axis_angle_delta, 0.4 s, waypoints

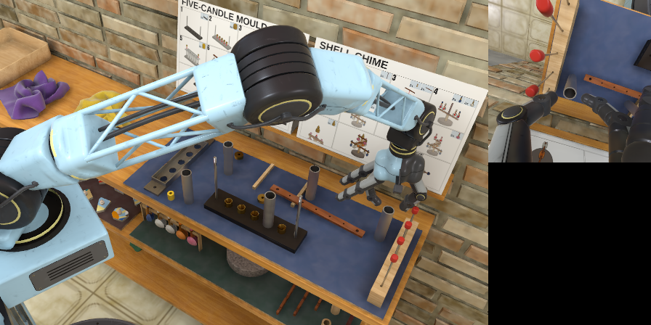R 853 -264 165, 5 -6 -100, -60 80 -8, 43, tips 0 -34 176, 30 125 157, 0 32 178, -30 125 157. Camera 79 -702 1078, 42 58 -70, 82 -57 1

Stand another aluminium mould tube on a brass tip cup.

position: 0.1 0.0 -3.6; rotation: -0.73 0.67 0.16 0.3; gripper: 4.4; thumb: 0.0 0.0 0.0; index: 0.0 0.0 0.0; middle: 0.0 0.1 0.0; ring: 0.0 0.0 0.0
